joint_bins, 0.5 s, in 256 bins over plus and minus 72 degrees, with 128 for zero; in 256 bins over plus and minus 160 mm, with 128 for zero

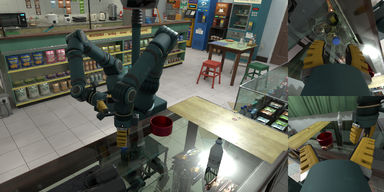R joints -25 53 18 96 78 53 45, 391 324 119, -40 91 -8, 92 40 0, 87. L joints 45 14 20 100 -26 60 120, 452 459 55, 0 0 -100, -72 -70 0, 51. Torso joints 161. Camera 862 1005 575, -61 -66 -44, -74 67 4

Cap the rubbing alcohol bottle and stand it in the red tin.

128 128 128 128 128 128 128 254 128 129 127 130 127 125 129 144 128
